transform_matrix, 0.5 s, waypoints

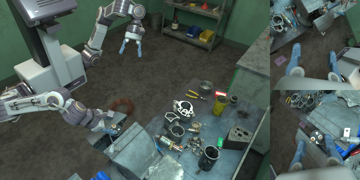R 501 -38 307, 23 58 -78, 80 -57 -19, 49. L 364 231 452, 21 -51 -84, -73 -65 21, 72. Base. Camera 869 -298 919, -49 54 -69, 75 67 -1
right matrix: 0.554 0.800 0.229 0.501 0.582 -0.569 0.581 -0.038 0.595 -0.189 -0.781 0.307; gripper: 0.049
left matrix: 0.646 -0.734 0.211 0.364 -0.570 -0.647 -0.506 0.231 0.507 0.206 -0.837 0.452; gripper: 0.072
base: 0.000 0.000 0.000

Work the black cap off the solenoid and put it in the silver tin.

right matrix: 0.559 0.802 0.213 0.502 0.569 -0.557 0.605 -0.034 0.603 -0.217 -0.768 0.283
left matrix: 0.646 -0.734 0.211 0.364 -0.571 -0.647 -0.505 0.231 0.507 0.206 -0.837 0.452
